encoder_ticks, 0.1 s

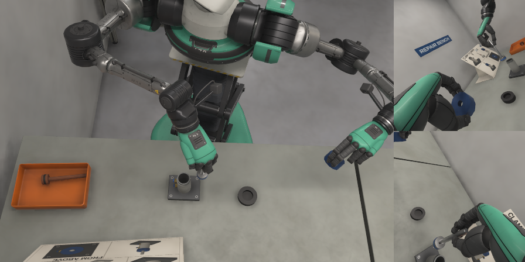R joints 113 14 -84 87 87 -66 26, 504 128 236, 2 0 -100, 64 77 2, 2, tips 15 36 124, 24 53 126, 6 54 125, -10 43 56, -22 42 51. L joints 149 129 -109 110 122 -71 -47, 373 465 216, 47 -33 -82, -68 45 -58, 41, tips 15 -18 124, 22 -74 125, 6 -73 125, -10 -43 56, -22 -42 51. Torso joints 230. Base. Camera 881 222 1163, -44 -13 -89, -31 95 1
3329,2212,1095,3036,3039,1297,2341,2,15,36,124,24,53,126,6,54,125,-10,43,56,-22,42,51,3743,3511,808,3298,3437,1238,1517,41,15,-18,124,22,-74,125,6,-73,125,-10,-43,56,-22,-42,51,230,0,0,2048

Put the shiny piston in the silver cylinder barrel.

3333,2276,1092,3075,3049,1287,2345,0,16,46,120,23,47,124,6,49,123,-10,42,56,-22,42,51,3743,3510,810,3297,3438,1237,1519,25,20,-63,107,20,-48,116,6,-52,117,-10,-43,56,-22,-42,51,230,0,0,2048
